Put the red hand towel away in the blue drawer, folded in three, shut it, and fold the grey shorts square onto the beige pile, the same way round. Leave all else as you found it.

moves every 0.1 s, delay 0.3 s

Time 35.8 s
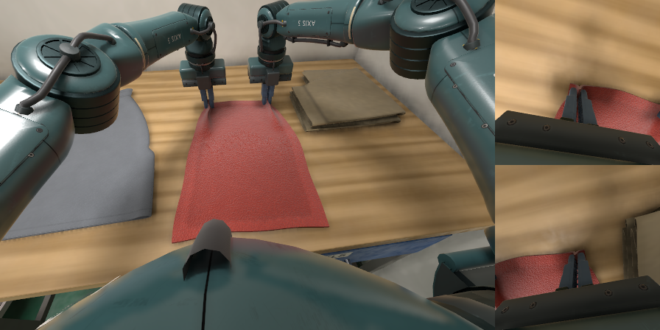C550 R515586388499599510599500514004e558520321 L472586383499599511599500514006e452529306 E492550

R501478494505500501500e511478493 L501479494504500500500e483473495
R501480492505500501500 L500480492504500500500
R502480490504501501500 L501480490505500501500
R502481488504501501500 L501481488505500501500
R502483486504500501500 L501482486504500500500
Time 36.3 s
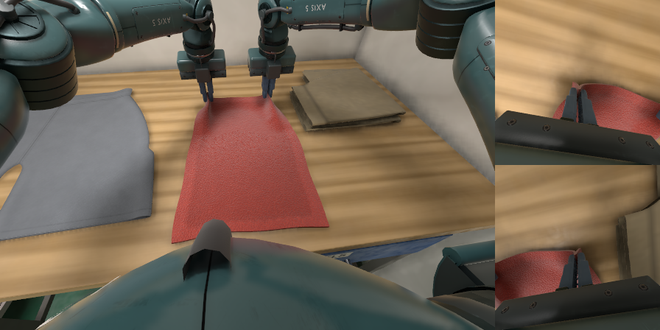C550 R515577385498598518599500514004e564509318 L473577381498598517599500514006e442516303 E492550

R502484484505500501500e520488491 L502484484504500500500
R502484483505500500500e520490491 L503484482505500501500
R502486481504500500500e518487489 L502486480505500501500
R502487480504500501500 L502487479504500500500
R502489478504500501500 L502489478504500500500
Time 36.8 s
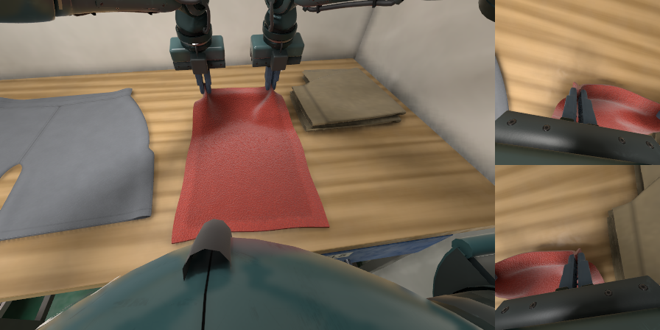C550 R516568378496596527599500514004e573501313 L474567374496596526599500514006e433502297 E492550

R503490478505500501500 L503490478504500501500
R503492477505500501500 L503492477504500501500
R503494476504500501500 L503494476505500501500
R502496476504500501500 L502496475505500501500
R503497475504500500500 L502497475504500501500
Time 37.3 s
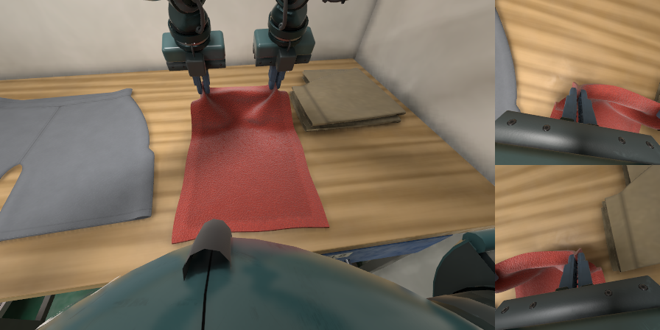C550 R517562366495593535599500514004e582494306 L476561362495594535599500514006e427491290 E492550

R503499475504500500500 L503499475504500500500
R503501476505500501500e514501492 L503501475504500500500e501484485
R503503476505500501500e514503494 L503503476505500501500e503485485
R503505476504500501500 L504505477505500501500e504487487
R502506478504500501500 L503507477504500501500
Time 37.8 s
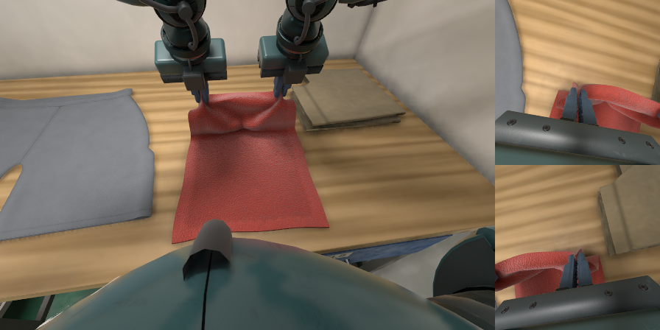C550 R519560352494590544599500514004e589490300 L477560347494590544599500514006e425482281 E492550

R502508479505501501500 L502508478504500501500
R502510479505500501500 L503510479504500501500
R502511480504500501500 L502511480504500501500
R502513483504500501500 L502513482505500500500
R502515484505500501500 L502514484505500500500
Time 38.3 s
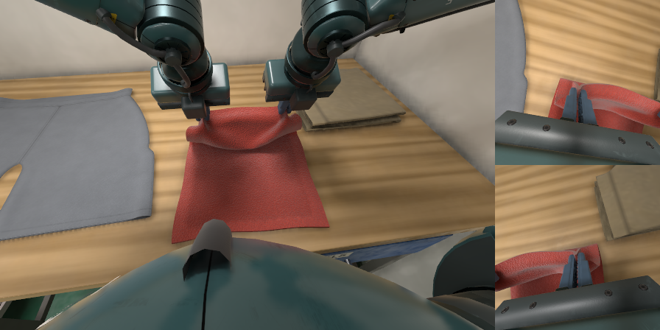C550 R521563341493586551599500514004e593489297 L479563336493586551599500514006e428476275 E492550

R501516485505500500500 L502516486504500501500
R501517487505500500500e497512512 L502517487504500501500
R501519490504500501500e497516514 L501518489505500501500
R501518492504500501500e495512513 L501517491505500501500
R501511495 L501511495
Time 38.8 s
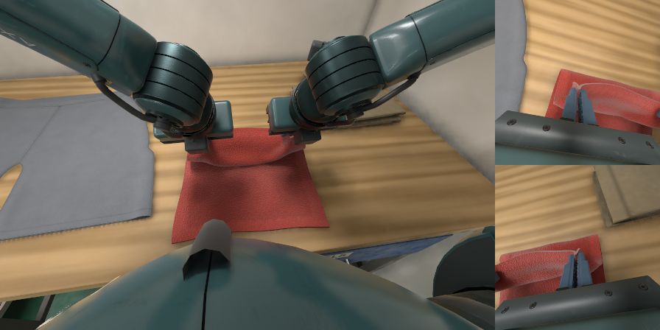C550 R522571332492581559599500514004e592492300 L480571327492581558599500514006e435475275 E492550

R500503498501500500500
R500500500 L500500500
hold
hold
R500493503501500501500 L499493503501500500500e499495494
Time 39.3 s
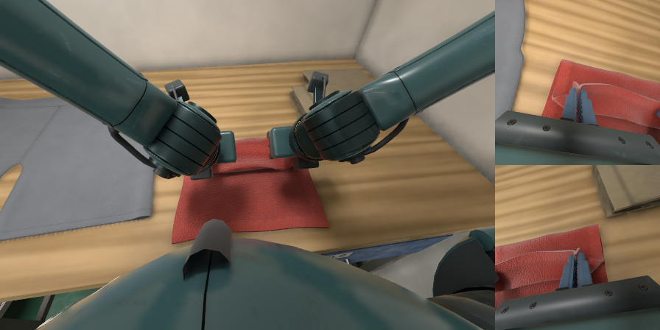C550 R522577329491578562599500514004e590495303 L481577324491578562599500514006e440476277 E492550

R499483506503500501500 L499484507503500500500e497492489
R499477509503500501500 L499478509504500500500e490494490
R499477510503501500500 L499478509503500500500e482499496
R498479511503501500500 L498480512502500501500e483500498
R498482513 L498483514502500501500
R498484515502500501500 L498484515
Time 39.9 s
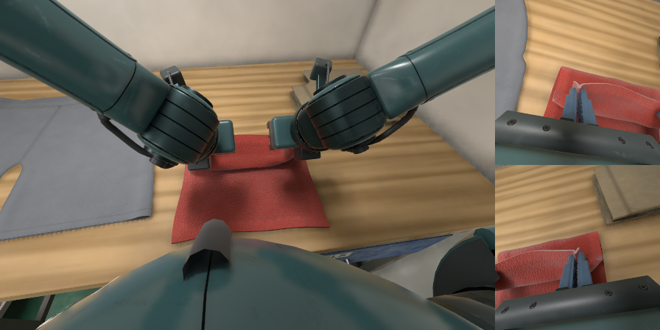C550 R522569332491575565599500514004e593492299 L480568327491575566599500514006e435474274 E492550

R498485516 L498485515502500500500
R498485516502500501500 L498485515502500500500
R498485515 L498485516502500500500
R498487518503500500500e498497498 L498487519503500500500e488507506
R497490523504500500500e496498501 L497491523504500501500e489511511
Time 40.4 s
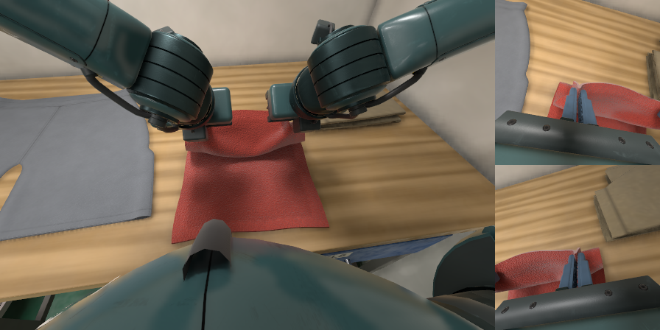C550 R520560339491573568599500514004e594491297 L479560334490573568599500514006e431473272 E492550

R496493526505500501500e496501504 L496493525504500501500e496508509
R497493525505500501500 L497493525505500501500e500504506
R498499516505500501500 L498499516506500501500e503503505
R499507505506500501500 L500507505506500501500e506502505
R501512497507500501500 L501512497507501501500e508502505
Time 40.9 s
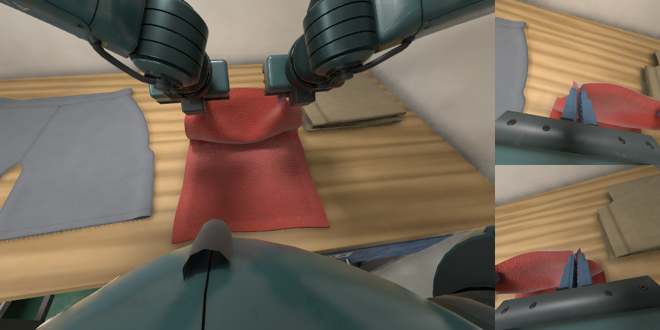C550 R519554352490568573599500514004e593490298 L477554347489568573599500514006e428477276 E492550

R501513495508500501500 L501513495508501501500e509503506
R501515494507500501500 L500515494507500501500e510505508
R501516493507500501500e498515512 L501516493506499501500e511507510
R501518491507500501500e500522515 L501517491507500501500e512508512
R501518490507500502500e498522515 L501517491507500501500e513510513
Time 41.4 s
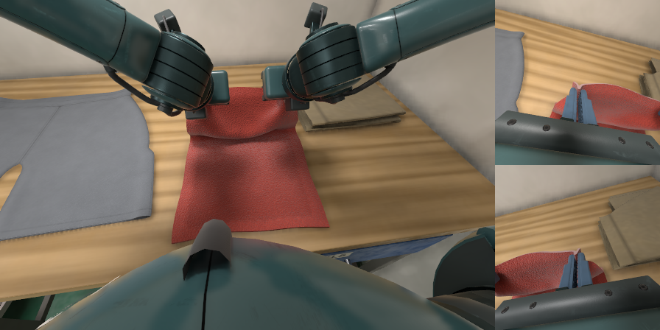C550 R519560352489558581599500514004e591494301 L477560347489558581599500514006e432479279 E492550

R501515491506500502500e495517513 L501516491506500501500e509513515
R501514492506500501500 L502514491506500501500e503518517
R501514492506500501500 L502513492506500500500e503519516
R500513492506500501500 L501513492506500500500e504519515
R500508494 L501509494504500501500e503514512
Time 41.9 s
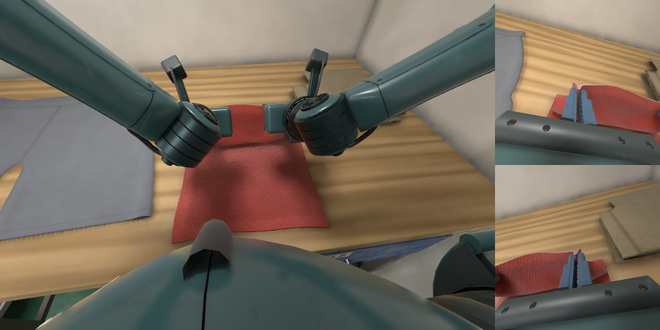C550 R519568347488548587599500514004e589503309 L478568343487549586599501514006e437486287 E492550

R500504497
R501501499500500500500
hold
hold
hold
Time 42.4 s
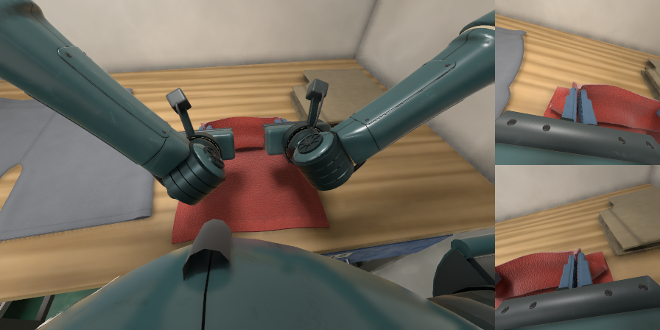C550 R520573344487542590599500514004e586507312 L478572340487542590599500514006e438491292 E492550

R499500501 L499500501 B499500500
R498500503 L497500503 B497499500
R496500505 L495500505 B495497500
R494500507 L494500506 B493495500
R492500509 L493501508 B490494499
R491500510 L492500509 B489493499
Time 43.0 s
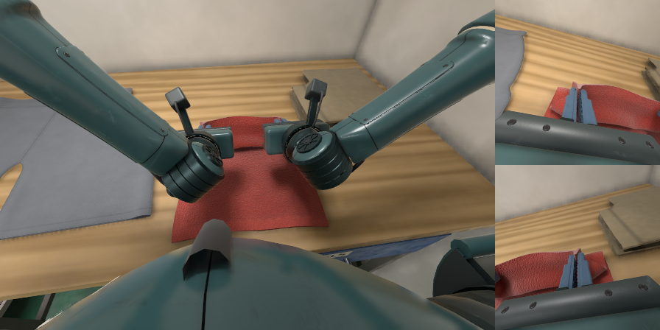C550 R519573346487542590599500514004e586507312 L477572341487542590599500514006e437491292 E492550

R491500510 L491500510 B488493500
R492500509 L492500510 B489493500
R493500508 L493500508e496499498 B491494500
R495500506 L494500506 B493496499
R496500504 L496500504 B495497500
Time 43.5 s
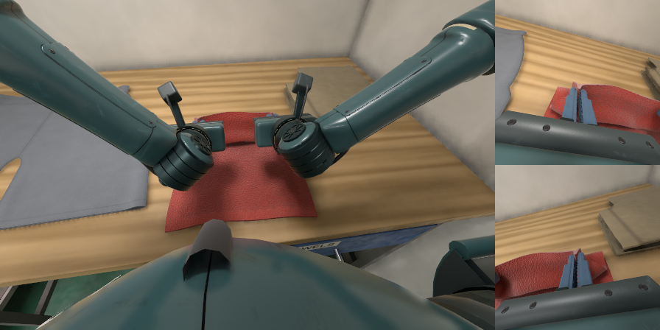C550 R514573351487543590599500514004e583508313 L473573346487542590599500514006e432492291 E492550

hold
hold
hold
hold
hold
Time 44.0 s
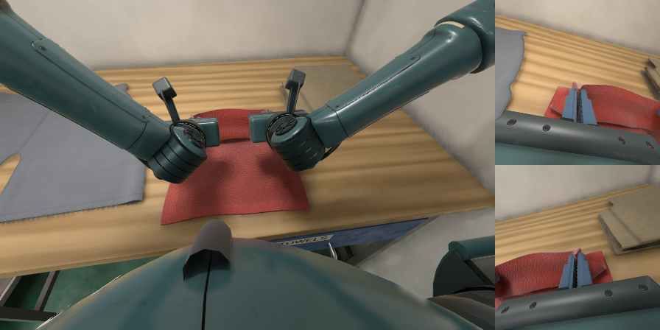C550 R513572352487542590599500514004e581508314 L471572348487542590599500514006e431491291 E492550

R501502496 L501502496e498504502
R501505493 L501505493e496508505
R501506492 L501506492e495510506
R502506492 L502506492e496510506
R502506491 L502505491
R501506491 L502505491
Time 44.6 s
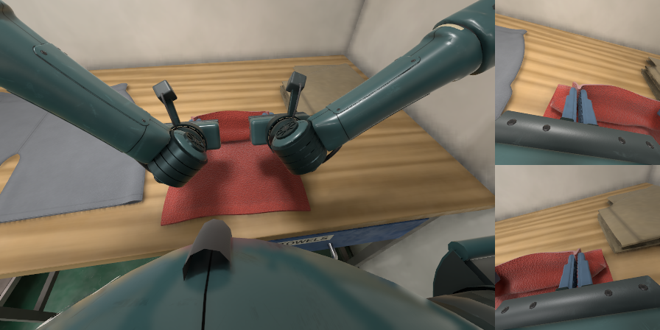C550 R513574351487542590599500514004e581509315 L471574346487542590599500514006e430494292 E492550

R501507491 L502506491
R502507490 L501507490
R501507490 L501508490
R501507490 L502508490
R501508489 L502507489
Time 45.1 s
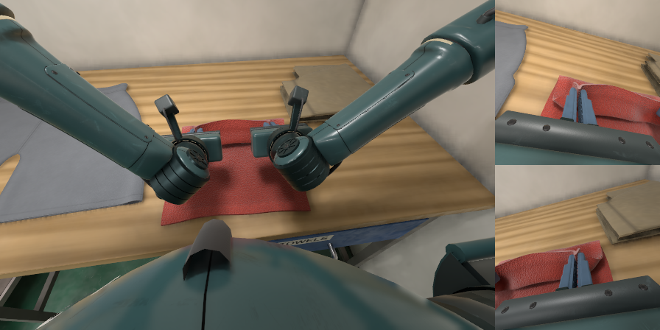C550 R514577346487543590599500514004e579512316 L472577341487542590599500514006e431497294 E492550

R502506489 L501505489
R501503493e494501501 L500503493
hold
hold
hold
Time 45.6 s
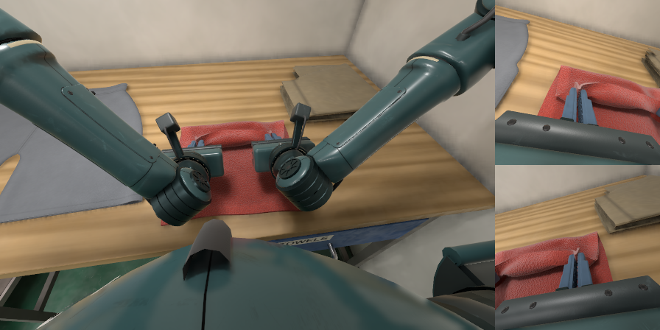C550 R515581340487542590599500514004e577515318 L473580335487542590599500514006e433500296 E492550

hold
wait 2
R500500500500501503500 L500500500501499497500
R501500500500503506500 L500500499501497494500e491509503
R501500500499503508500 L500500499501497493500
R501499500499503508500 L499499499501497493500e487511502
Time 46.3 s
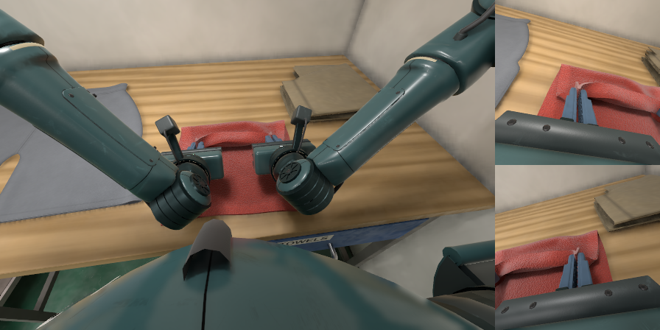C550 R515581340487542590599501513004e577514318 L473580335487542590599499515006e432501297 E492550

R501499499499504507500 L499499499501496493500
R501499499499504507500 L499500499501496492500
R501499500499503507500 L499499499501497493500
R501499500499503508500 L499499499501497493500
R501500500499504508500 L499500499501496493500
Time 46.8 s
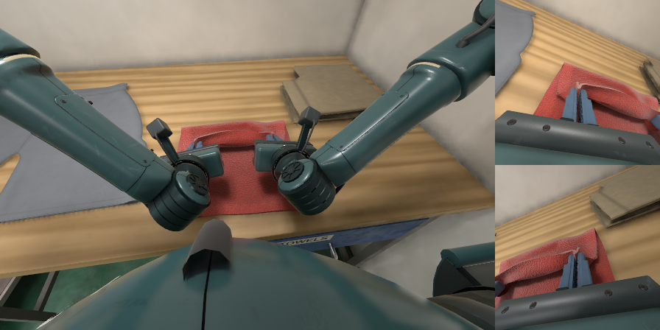C550 R515580340488542590599515507004e580517318 L473580335487542590597485521006e427506298 E492550

R502500500499504507500 L499500499501496493500
hold
hold
R501500500
hold
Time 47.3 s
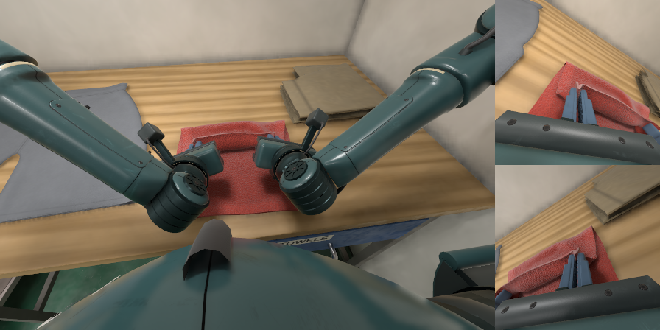C550 R515580340487542590596526502004e582520317 L473580334487542590593474525006e424508298 E492550

R501500500500501500516 L498500500499500500515
R503500500497501500500 L497500499497499500500
R505499499494500499532 L496499497494499500530e487499496
R506498497490499497500e513485491 L495498495489501500500e480494490
R505498494486498495500 L493498493485502501500e477487485
R505496491484498494500 L494496490484503502500e479483483
R505495490484497494500 L496495488483504502500e481483483
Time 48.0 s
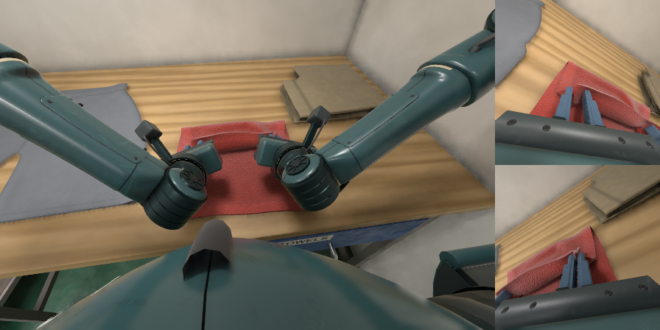C550 R517580339488548587597525500004e586517315 L471580333487548587593475527029e419507296 E492550

R504494489484496495500 L496495488483504502500e482485483
R504494489484496495500 L496494488483504501500e484486482
R505495489484496494500 L496494488483504501500e485489483
R504494489484496494500 L495493488484503502500
R503490489484496494500 L496490488483504501500
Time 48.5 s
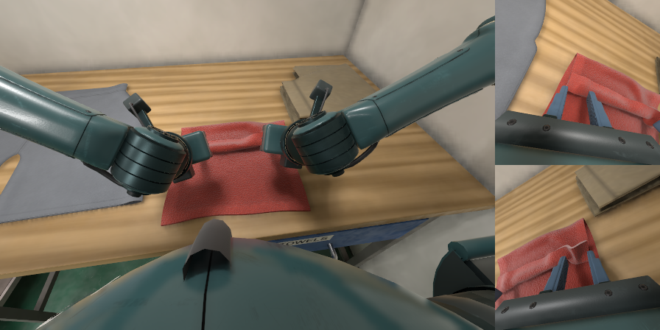C550 R519577334490572569599514500036e594508308 L469577327491572569595486527036e409498286 E492550

R503486488484495495500 L497487488483505500500
R502484487483495495500 L498485488483506500500
R502485488483495495500 L498484487482506501500
R501485488483494495500 L497484487482506501500
R501485488484494496500 L498485488484505500500
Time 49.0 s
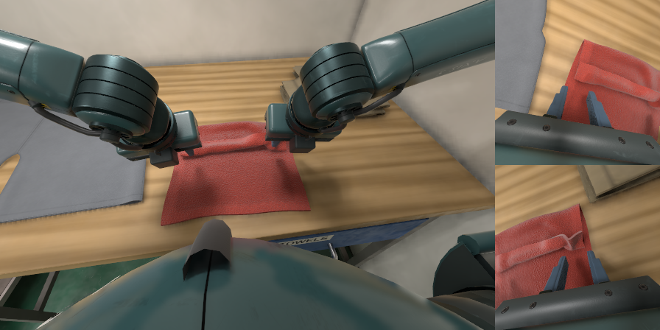C550 R521571327494591541600504507036e598503303 L467571320495591542598496521036e402495279 E492550

R501491492490497498500 L499491492490503500500
R500497497496499499500 L500498497496501500500
hold
hold
R497502512499500500508e494499503 L504502513498500500509
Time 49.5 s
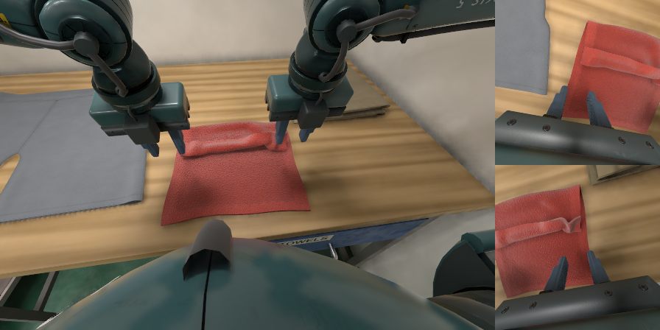C550 R522565323497598521599500514036e597501303 L466565315497598521599500514036e399496277 E492550

R493503524497500500516 L507504526496500500517
R492504530495500499500 L508506531495500499500e516506517
R492503529495500499515 L508506530496500499524
R492503528496500500500 L509505530496500499500
R491504528496500500500 L509506530496500499500
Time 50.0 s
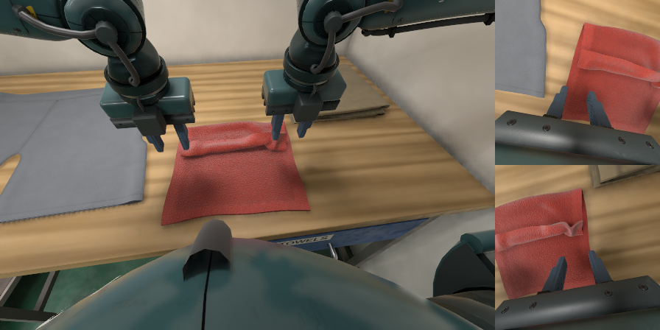C550 R519566331498599516599500514052e593502306 L468566324498599515599500514036e404497282 E492550

R492507526496500499500 L506509526496500500500
R493509522497500499500 L504513523497500500500
R494511521497500500500 L503515521497500499500
R495513520497500500500 L502515519497500499500
R496516512 L501515513
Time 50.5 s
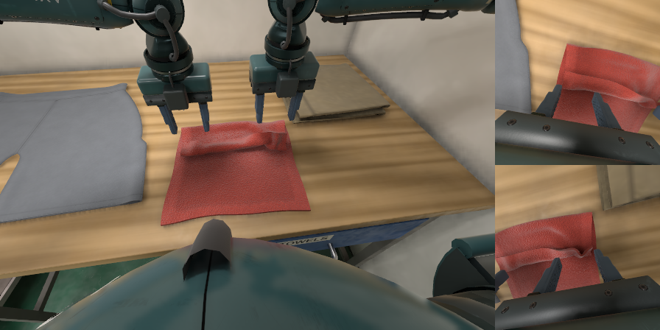C550 R515569345499600508599500514060e584506312 L472570339499600508599500514060e413503291 E492550

R498519504 L501515505
R500521501 L500515501
R501520501 L500514501
R500516500e500503501 L500512500
R500510499 L500508499
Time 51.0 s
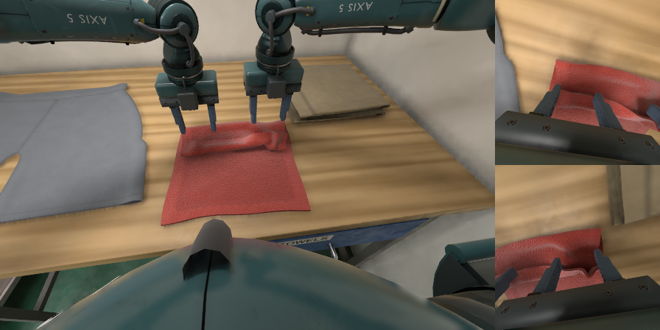C550 R513578351499600505599500514060e580512316 L473579345499600505599500514060e416509296 E492550

R500507498 L500506499
R501507498 L500506499
R501505494 L500504495
R501501489 L501501490
R502499487 L502500487
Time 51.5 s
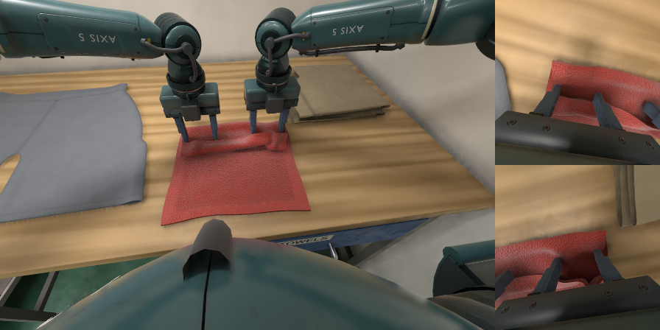C550 R513584350499600506599500514060e580513316 L473584345499600505599500514060e416511296 E492550

R502500488 L502500487
R501500488 L502500488
R501500488 L502500488
R502500488 L501500487
R502500488 L501500487e498494497
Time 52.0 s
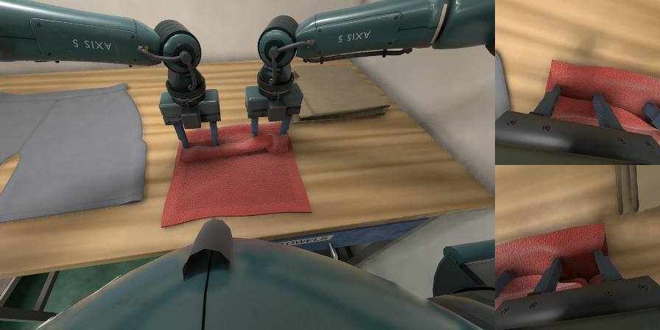C550 R514584345499600506599500514060e583513315 L473584339499600505599500514060e414510295 E492550

R501500488 L502500488
R502500488 L502500488
R502500488 L502501488
R502500487 L502500488
R501500487 L502500487
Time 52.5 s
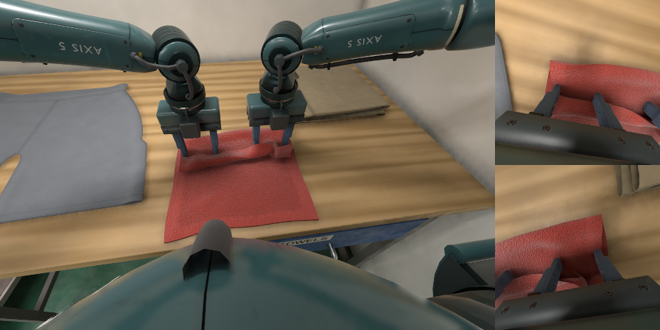C550 R515585338499600506599500514060e585512314 L474584332499600505599500514060e412508293 E492550

R501500488 L501500487
R502500488 L501500488
R502500488 L501500488
R502500488 L502500488
R501499488 L502499488
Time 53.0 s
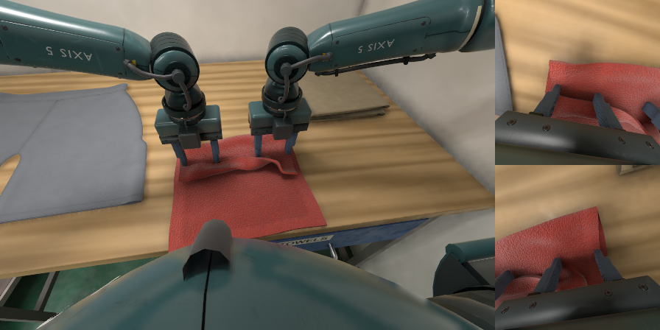C550 R516585332499600506599500514060e587511313 L475584326499600505599500514060e411506292 E492550

R502496489 L500497488
R502493489 L499494489
R502491490 L498492489
R503489490 L497491489
R504482488e506488491 L494484487
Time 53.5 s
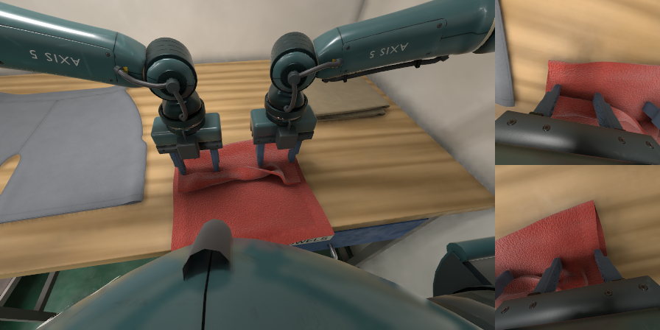C550 R517584325499600506599500514060e589510311 L476583319499600505599500514060e410504290 E492550

R505475486 L491475485
R506472485 L490471483e487484481
R506473486 L490473484
R504484491 L494483490
R501495497
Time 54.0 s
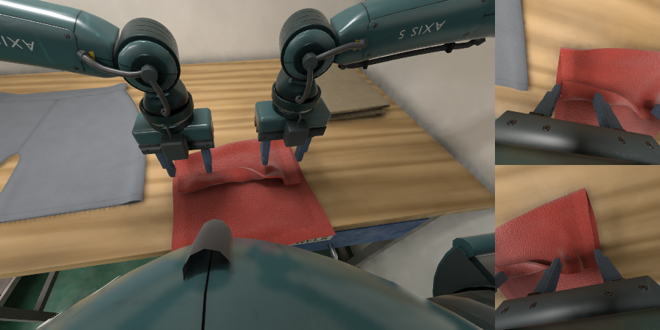C550 R520572318499600506599500514060e593504306 L472572311500600505599500514060e404499283 E492550

hold
hold
R500500500
B494505500
B485513499
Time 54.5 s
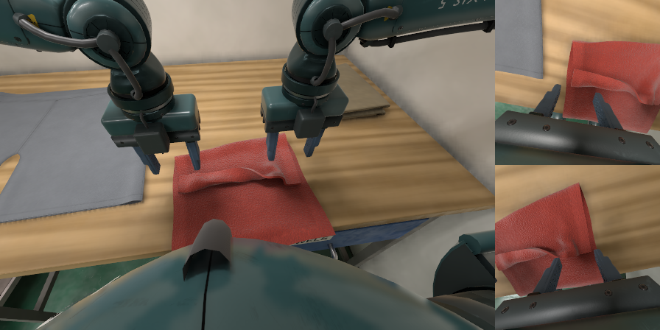C550 R521568315499600506599500514060e595502305 L471568308499600505599500514060e402497280 E492550

B478521498
B475523498
B479519498
B488510499
hold
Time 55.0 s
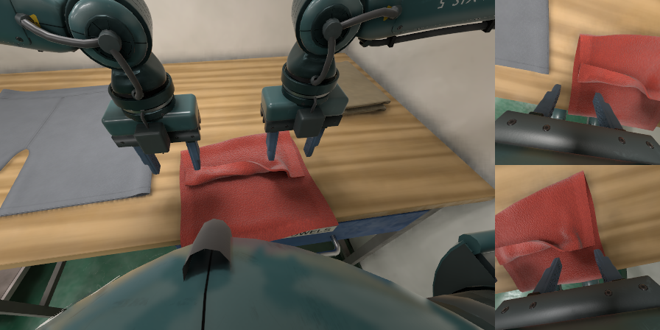C550 R521568316499600505599500514060e594502303 L471568308499600505599500514060e401497279 E492550

hold
hold
hold
hold
R500500501500501500492 L501500501500499500493
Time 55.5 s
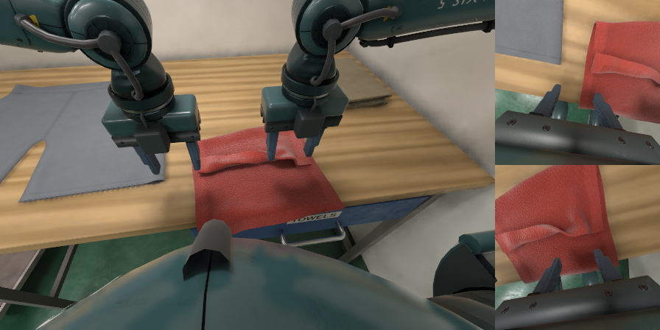C550 R521568315499600505599500514060e595502305 L471568308499600505599500514060e402497280 E492550

R502501508499506502500 L508501507500494500500
R504501515497511504487 L515502513499489500487
R506502518496513506500 L518503516498487500500
R505501518496514506492 L518503517499486499492
R504501518496514505500 L518503516499486499500
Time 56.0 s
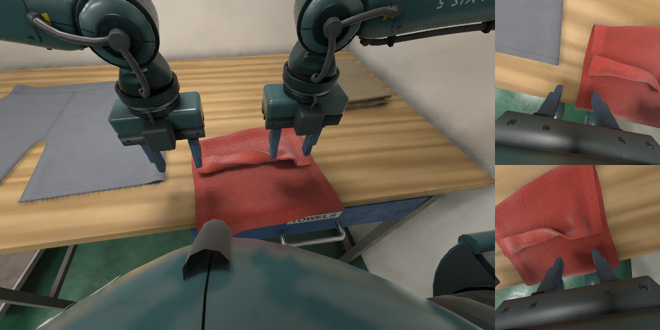C550 R521568319497600504600503506044e597503305 L474568311499600504597500523044e406496283 E492550

R505501519497513505492 L518502516499486500492
R505502518497513505500 L518502517499486500500
R505502518497514505492 L519502517499486499492
R505502518497514505500 L518503516499486499500
R505502518496513506496 L518503516499486500496
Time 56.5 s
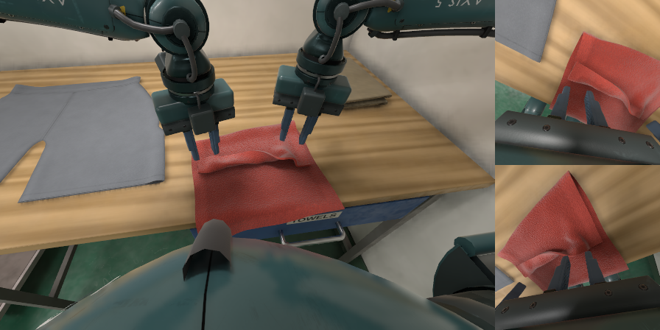C550 R524569330486599498596514477024e601508304 L485570321499600501587500550024e418497290 E492550

R505504515495513506500 L517503513500487500500
R504506512495513506496 L515503510500488500496
R504507510495513506500 L514503509500489500500
R504508510495513506497 L515504509500489500497
R504508510495513507500 L515504509501489500500
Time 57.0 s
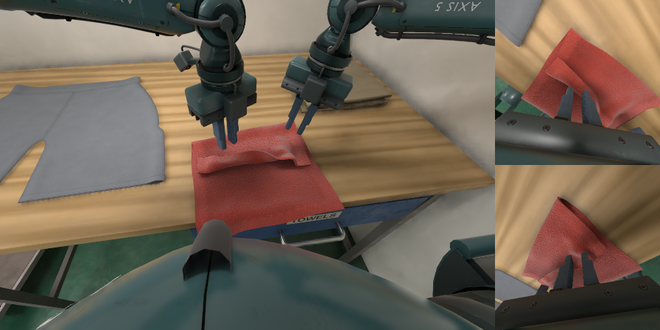C550 R526571337475597495587520455012e605513303 L493571328500600500574500568012e428499295 E492550

R504508511494513507500e506506497 L515503508501488500500
R505507511494513506500 L515503508500488500500
R505507510495513506492 L515504508500489500492
R504508510495513506500 L515504508500489500500
R504508510495513506500 L515504508501489500500
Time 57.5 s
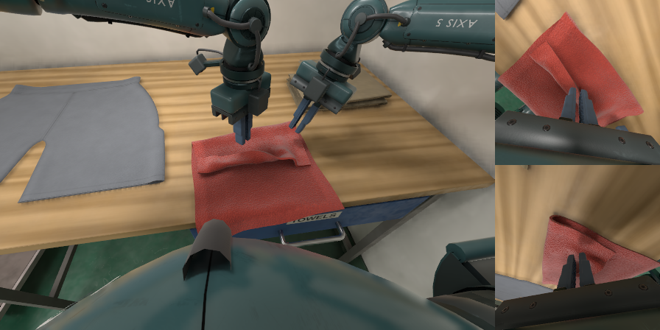C550 R529575343462592492571523433008e608517302 L501573333500600500557500582008e438500297 E492550

R502508506497508504500 L511508506501493500500
R500508502 L507512503
R498508500 L505514501
R498508499 L505514500
R499507499 L504511500
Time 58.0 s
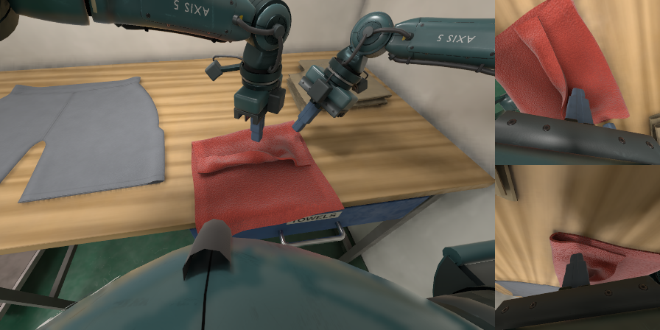C550 R530580347453588493556524421000e611521301 L508578336500600500545500590000e445503299 E492550

R500506500 L501507500
R500506500 L500505500
R500506500 L500505500
L500504500
hold
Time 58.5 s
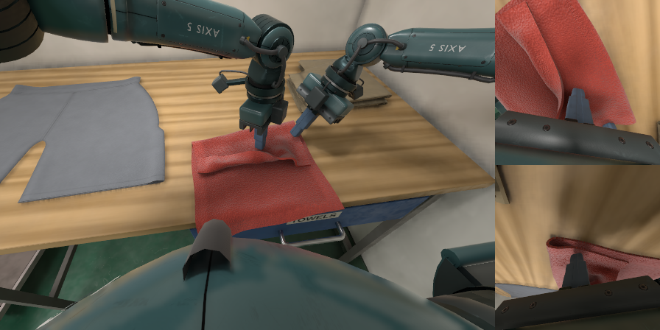C550 R530583347453588493556524421000e610522301 L509582336500600500545500589000e447506300 E492550

hold
hold
R500501500 L499499497
R500502500 L499499494
L498500492
R500502500 L498500492
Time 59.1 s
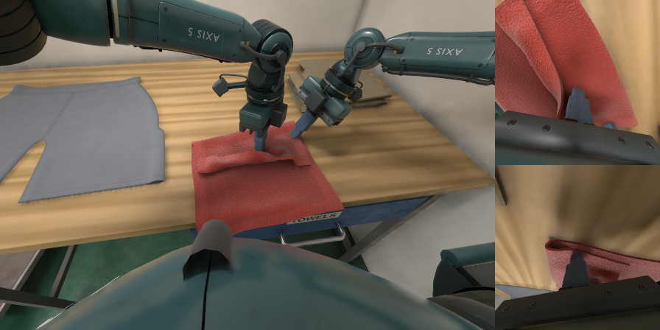C550 R530584347453588493556524421000e610523301 L509583335500600500545500589000e447506300 E492550

R500502500 L496500491
L495500490
L494500489
L494500489
L493500491
